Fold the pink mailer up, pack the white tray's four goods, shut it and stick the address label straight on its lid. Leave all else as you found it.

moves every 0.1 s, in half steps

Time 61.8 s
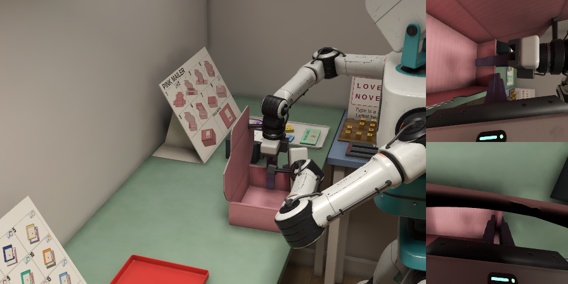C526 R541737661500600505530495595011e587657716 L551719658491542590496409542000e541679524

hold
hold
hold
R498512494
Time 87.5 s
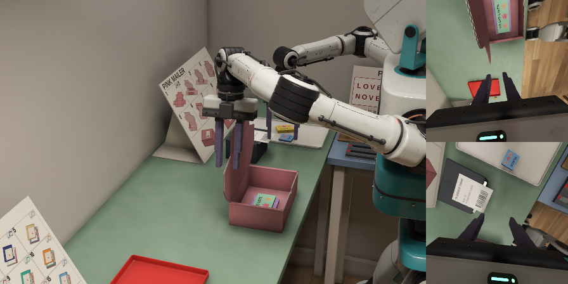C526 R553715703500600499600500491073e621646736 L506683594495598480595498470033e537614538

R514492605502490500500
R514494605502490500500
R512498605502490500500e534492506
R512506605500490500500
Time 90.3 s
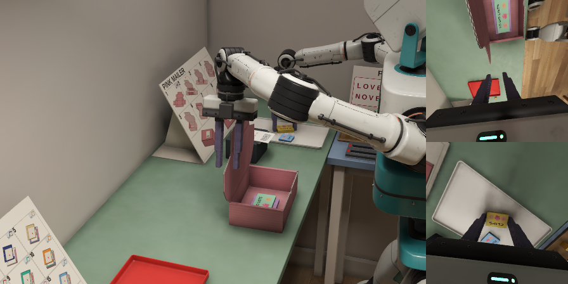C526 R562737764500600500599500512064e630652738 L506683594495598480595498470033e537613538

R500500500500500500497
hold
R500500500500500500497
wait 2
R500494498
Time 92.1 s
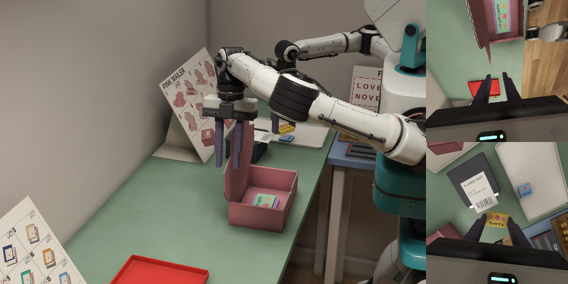C526 R554713709500600500583500556060e625645737 L506682594495598480595498470033e537613538

R482504393500470500500e439500484
R478504395498470500500e433502478
R476504397498470500500
R474504397498470500500
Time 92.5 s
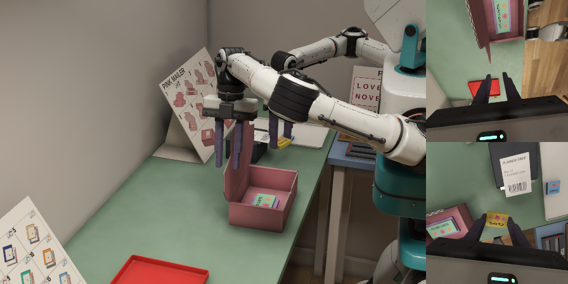C526 R549714686500600500567500574060e610646733 L506683594495598480595498470033e537613538

R472504398498470500500
R470504398500470500500
R470502398500470500500
R470502398498472500500
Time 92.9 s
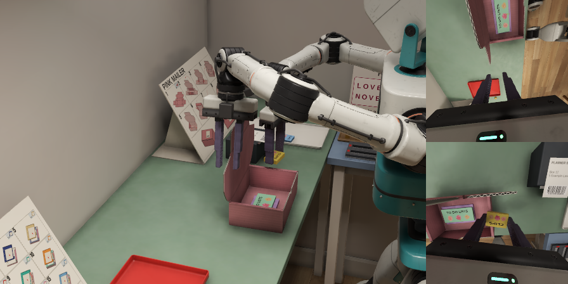C526 R542715663500600501548499588060e592647722 L506683594495598480595498470033e537613538

R470504398498470500500e430498432
R470504398498472500500
R470502398500478502500
R472504404500486502500
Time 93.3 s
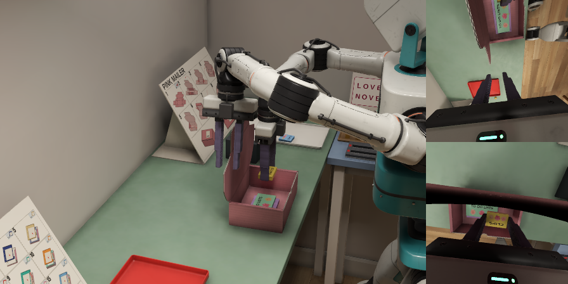C526 R535716640500600501531499595060e577647705 L506683594495598479595498470033e537613538

R482502441
R495500482498498500500
hold
hold
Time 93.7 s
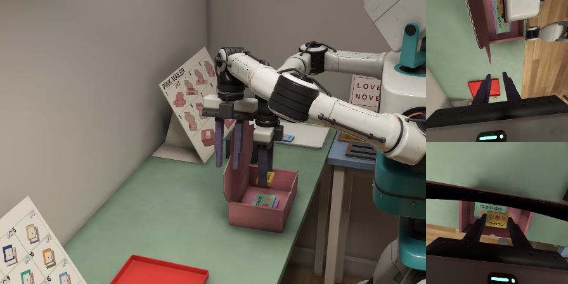C526 R534716635500600500529500596060e573647699 L506683594495598480595498470033e537613538

hold
hold
R500526500
R500552500
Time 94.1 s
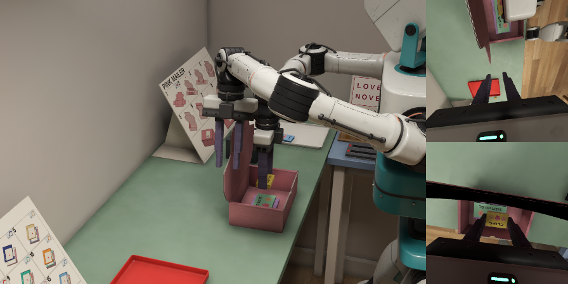C526 R534720635500600500529500596060e573648699 L506683594495598480595498470033e537613538

R500562500
R500558502
R500546500
R500530500500500502509
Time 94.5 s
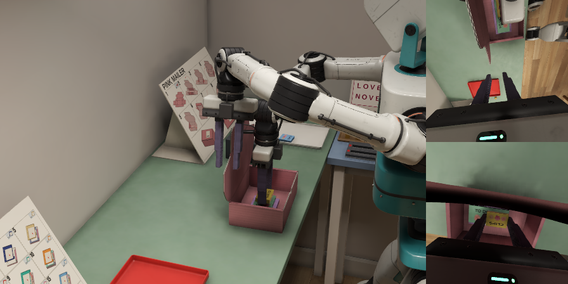C526 R534731635500600500529500596060e573654698 L506683594495598480595498470033e537613538

R500516500
hold
hold
hold
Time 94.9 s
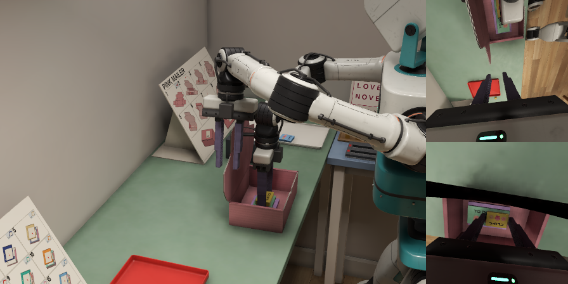C526 R534732635500600500529500596069e574655698 L506683594495598480595498470033e537613538

hold
R500492500
R500454502
R502418508
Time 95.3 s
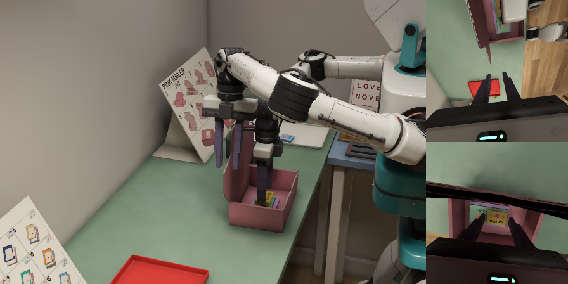C526 R534725636499600500529500596069e574653699 L506683594495598480595498470033e537613538

R512422535
R520444565
R523470581500508498500
R525490581500516498500
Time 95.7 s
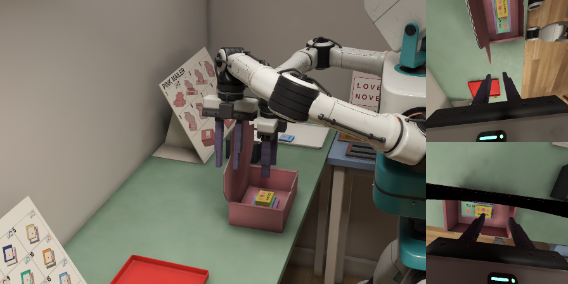C526 R538715650500600500534500594069e580647710 L506683594495598480595498470033e537613538

R525500577500526498500
R522502571500534500497
R520502569502536500500
R520500569502534498500
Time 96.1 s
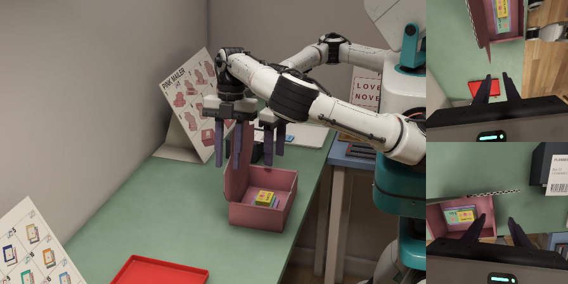C526 R543715666500600500556500583066e591647721 L506683594495598480595498470033e537613538

R520500569500534498500
R520500569500536500497
R520500569500536500500
R520500569500534500500e552492529
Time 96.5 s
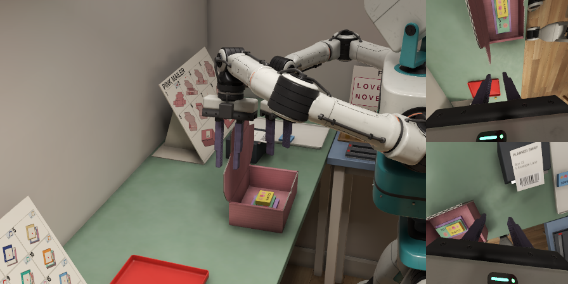C526 R548715681500600499576501565063e604647729 L506683594495598480595498470033e537613538

R520500569502534500500
R520500569502536500497
R518500569500536498500
R516498569500536500497
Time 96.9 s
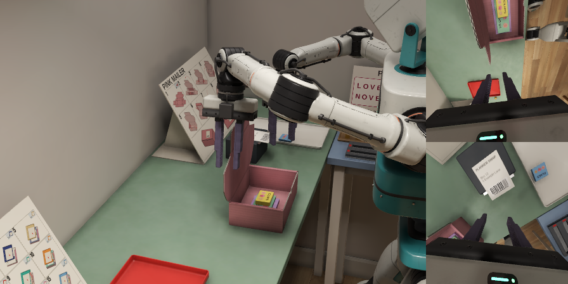C526 R552715696500600500591500542057e615646734 L506683594495598480595498470033e537613538

R514496569500536500500
R514494569500534500500
R514494569500534500500
R514494571502536500500
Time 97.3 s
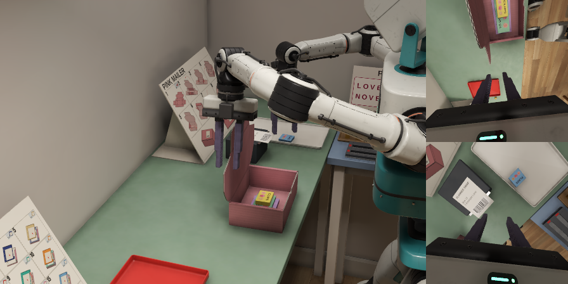C526 R556714712500600499599500516057e626646737 L506683594495598480595498470033e537613538

R512498571502536500500
R512502569500534500500
R512508569500534500500
R512516569502536500500
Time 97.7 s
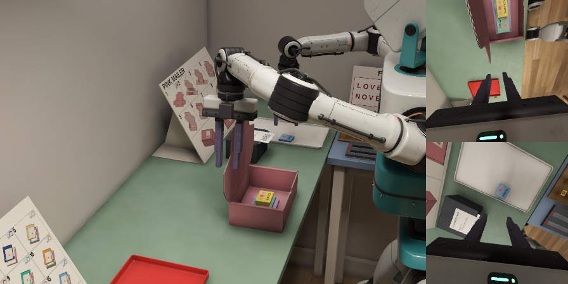C526 R559715728500600500599500488057e632646738 L506683594495598480595498470033e537613538

R512522567502536500500
R512524565500534500500
R512524565500534500500
R510524562500534500500
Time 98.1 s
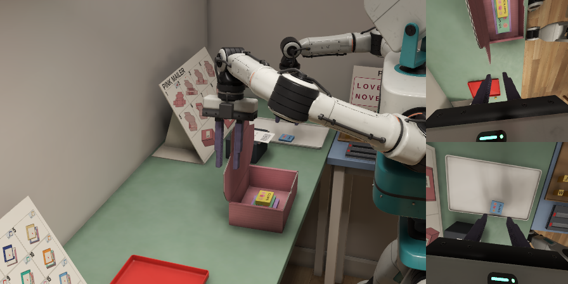C526 R561720742500600499593500462057e636647739 L506683594495598480595498470033e537613538

R506514538502520500500
R503506512502506500500
R500500500
hold
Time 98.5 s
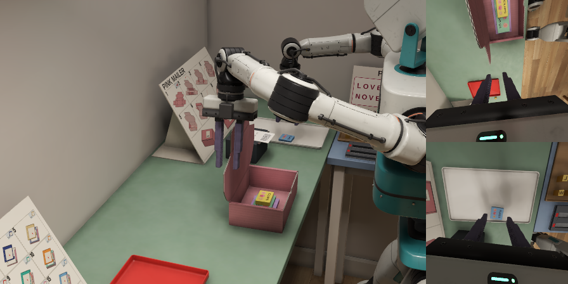C526 R562721745500600500590500457057e637648739 L506683594495598480595498470033e537613538

R500506500
R500538498e496502500
R500570496e490510499
R498572496e490514499
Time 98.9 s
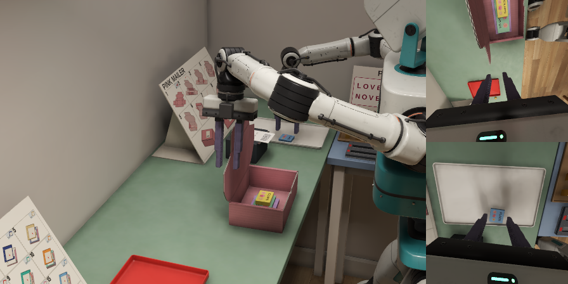C526 R562732745500600500590500457057e636649738 L506683594495598480595498470033e537613538

R500558498e490512499
R500530500
hold
R500502500
R500500500500500500497
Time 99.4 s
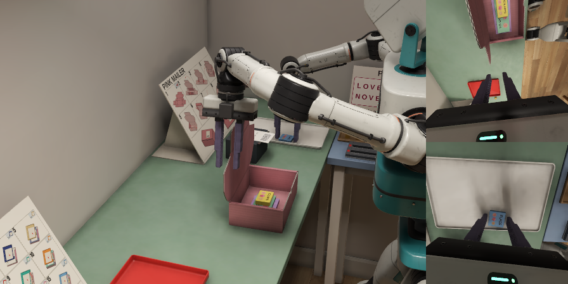C526 R562737745500600500590500457057e634650738 L506683594495598480595499470033e537613538

R500500500500500500496
hold
R500500500500500500497
hold
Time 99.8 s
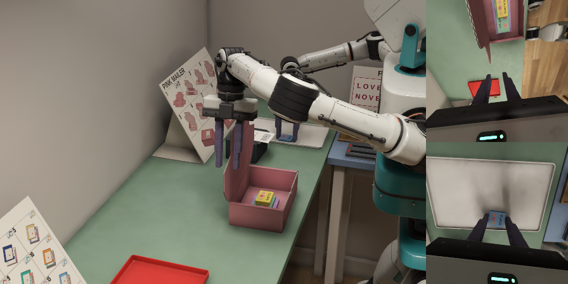C526 R562737745500600500590500457050e634650738 L506683594495598480595498470033e537613538

R500500500500500500497
hold
R500500500500500500497
hold
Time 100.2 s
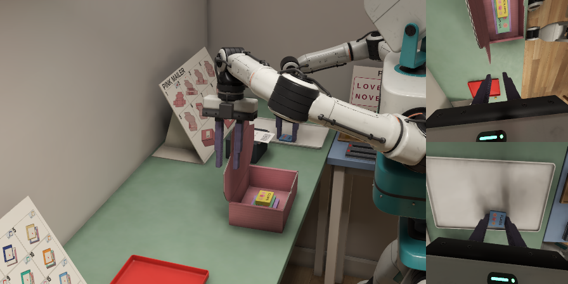C526 R562737745500600500590500457045e634650738 L506683594495598480595498470033e537613538

R500500500500500500497
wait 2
R500492498
R499458486
R494424472
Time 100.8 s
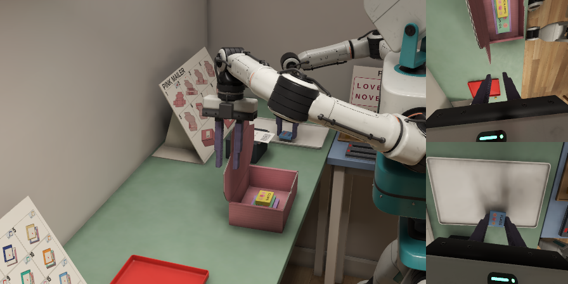C526 R562731743500600500590500457044e635649738 L506683594495598480595498470033e537613538

R491420448
R488430427500498498500
R485442415500496498500
R482454409500496500500
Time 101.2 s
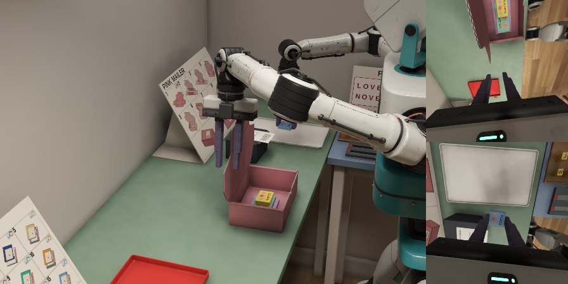C526 R558716726500600501591500458044e633647738 L506683594495598480595498470033e537613538

R482470403498496500500
R482484399498496500500e451492493
R480496397
R478502397500496500500
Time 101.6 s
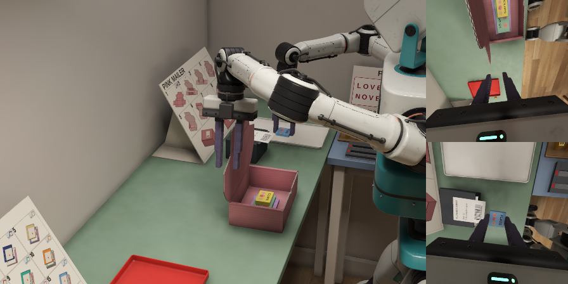C526 R554713704500600501592501461044e623645737 L506683594495598480595498470033e537613538

R478504397
R476504399498496500500
R472504400498494500500
R470504400e421496461
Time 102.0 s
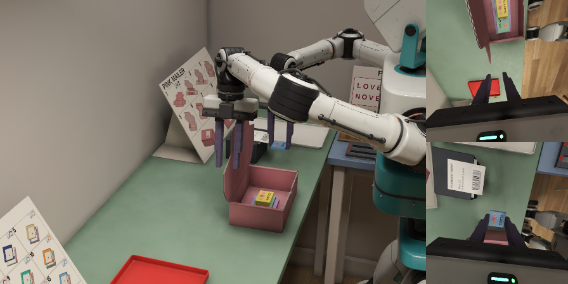C526 R548714681500600501593500464044e607647731 L506683594495598480595498470033e537613538

R470502400498496500500
R470502400498496500500
R472502400500496500500
R470502400500496500500
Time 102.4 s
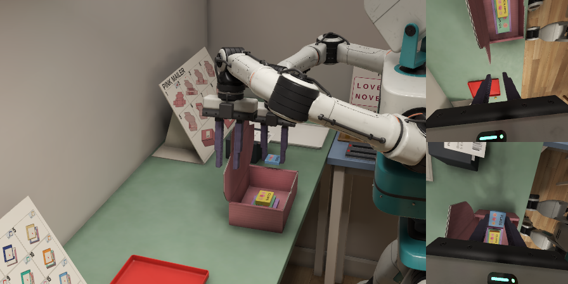C526 R541715659501600501594500467044e589646719 L506683594495598479595498470033e537613538

R470502400498496502500
R470504400498496502500
R470504400
R470502400500496500500
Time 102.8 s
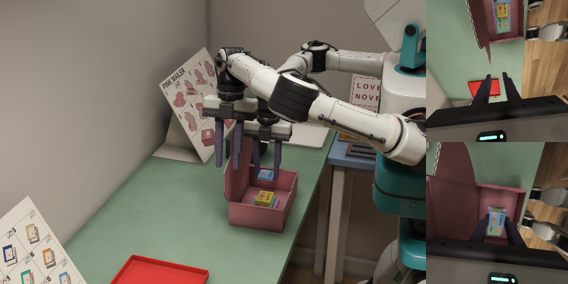C526 R534715637501600500595500469044e575647703 L506683594495598479595498470033e537613538

R470502400
R472502405498498502500
R485502443
R495500482
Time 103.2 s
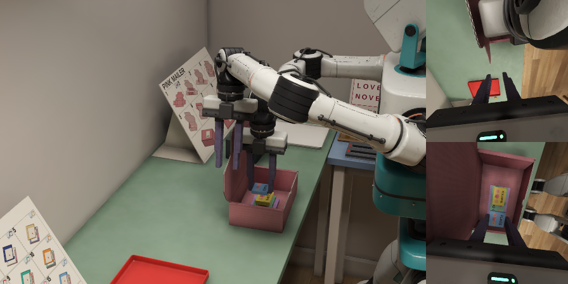C526 R529716621500600500596500470044e567648686 L506683593495598480595498470033e537613538

hold
hold
hold
hold
R500526500500500500493
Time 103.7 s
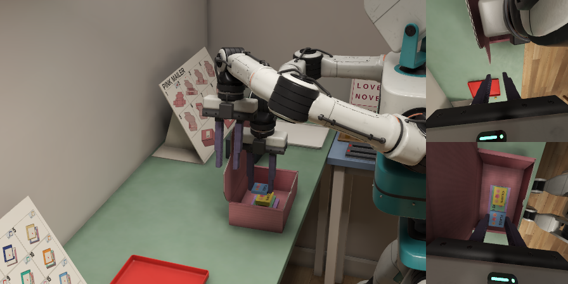C526 R529716621500600500595500470044e567648686 L506683594495598480595498470033e537613538

R500552500
R498562502
R498556502500500500504
R500546500
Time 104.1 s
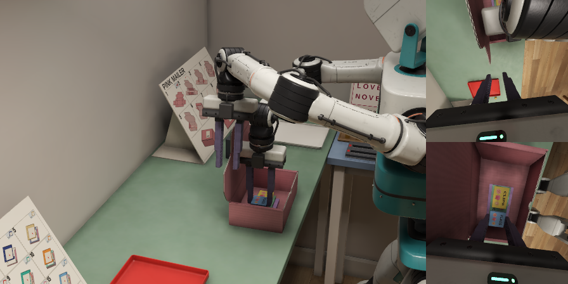C526 R529728621500600500595500470043e568654685 L506683594495598480595498470033e537613538

R500530500500498500510
R500516500
R500498500
R502458500
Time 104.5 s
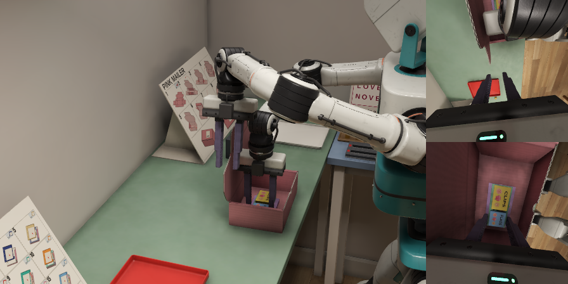C526 R529732621500600500596500471053e568656685 L506683594495598480595498470033e537613538

R502420506
R510412525502502500500
R521424549506502498500
R528442568508500498500
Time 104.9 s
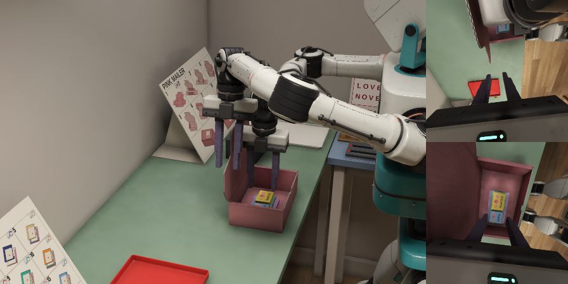C526 R532714627500600502595500470053e569647691 L506683594495598480595498470033e537613538

R533458582506500498493
R535466588506500496500
R535470588508500496488
R535470588508500496500
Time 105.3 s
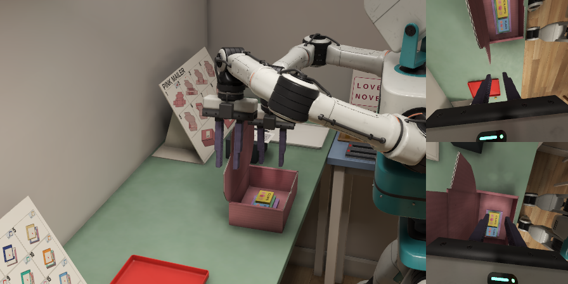C526 R539706645502600507596500470041e577642705 L506683594495598480595498470033e537613538

R535468588508500496495
R531466588508500496500
R523462587508500496500e547472547 L500500502
R499454578508500496500e534452526 L499504516
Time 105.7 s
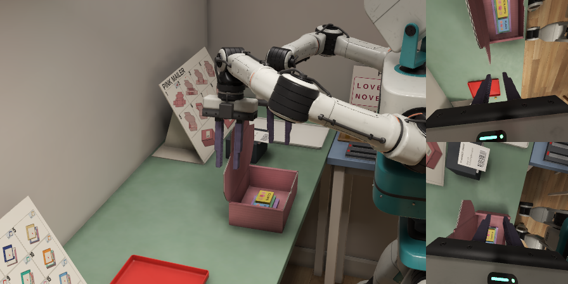C526 R546698665504599512596499470036e588637717 L506683594495598480595498470033e537613538

R468444564508500496500e516438503 L496508532
R443442550508500498500e495438478 L496510540
R430448532508500498497e478448461 L496510540
R424470503508500498497e460460442 L496510540
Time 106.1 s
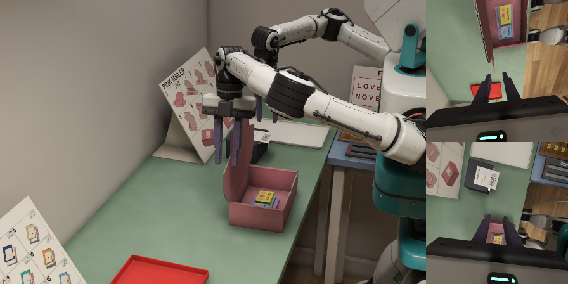C526 R536686676507598517595498470036e588625714 L505684602496598479596498470033e536615546

R425492479 L496508538
R453502479504498500500 L497506522
R483504491
hold
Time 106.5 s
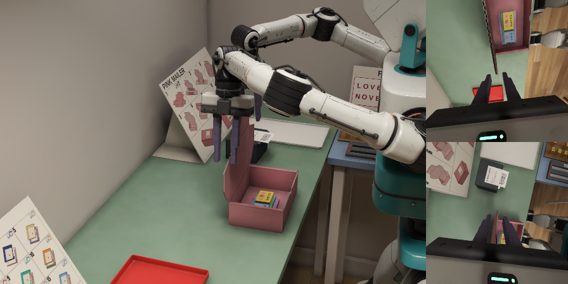C526 R525685673509598519596497471033e580622704 L505686607495598479595498470033e536616551

hold
L498500500
hold
hold
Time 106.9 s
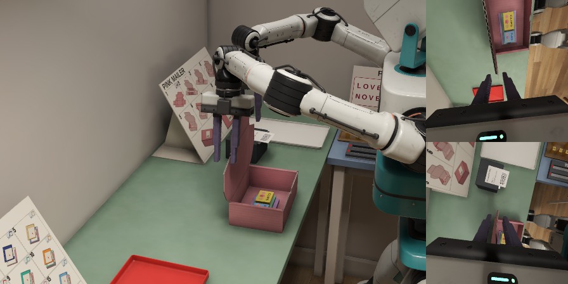C526 R525685673508598519596498471033e580623705 L505686607495598480595498470033e536616551

hold
R502520504 L500520496
R504540508 L500540492
R503548510 L499546490
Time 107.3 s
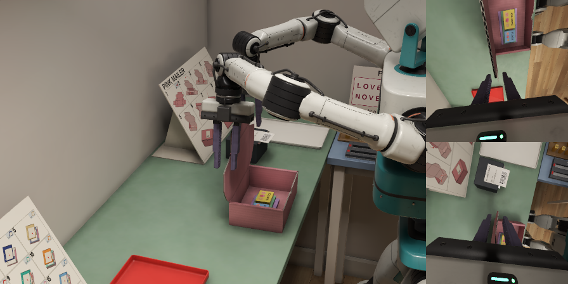C526 R526691674508598519596498471033e581625706 L504691606495598480595498470033e535618550

R503544510 L499542490
R502526506 L500526494
hold
hold
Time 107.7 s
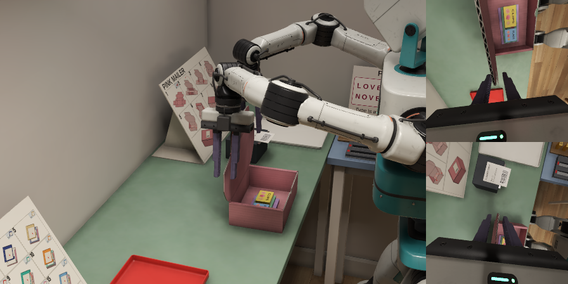C526 R526696676508598519596498471033e581627707 L504696605495598480595498470033e534621549

R500500500500500502467 L500498500500500500467
hold
hold
L500500500
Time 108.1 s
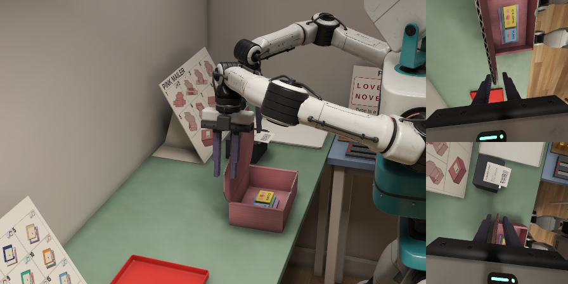C526 R526696676507598519596499471028e581627708 L504696605495598480596498470027e534620549

hold
hold
R502500498500504500500 L502500500500498500500
R506500498500516500500 L506500500500484500500e502494504
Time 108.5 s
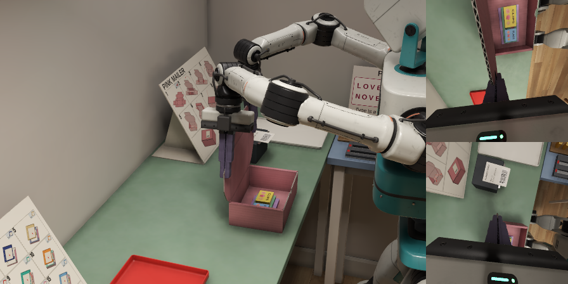C526 R527696675508598519595499468002e581627708 L505696605496598479596498473002e534620549

R508500496500530500500 L510500499500470500500
R508500496500536500500 L510500499500464500500
R508500494500536500500 L508500502500462500500
R506500494500536500500 L506500502500462500500
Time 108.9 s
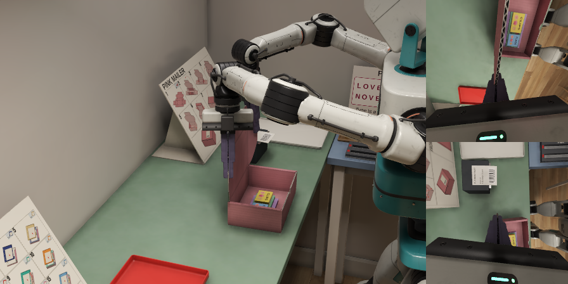C526 R528696674513598517583498445002e581628707 L507696604501598479600498499002e534620550

R502500494500538500500 L506500504500464500500
R500500492500538500500 L504500506500462500500e501498512
R498500492500538500500 L502500508500462500500
R496500492500536502500 L501500510500464500500
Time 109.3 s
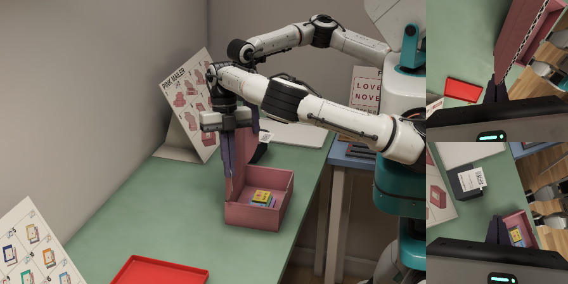C526 R528696673518598513564498423002e579628706 L508696606508598479596498527002e534620552

R496500492502536502500 L501500510500464502500
R495502490502536506500 L503502510502464504500
R497502490502536508500e504494504 L503502510502464508500
R497504488501536510500e506490506 L503504512505464510500
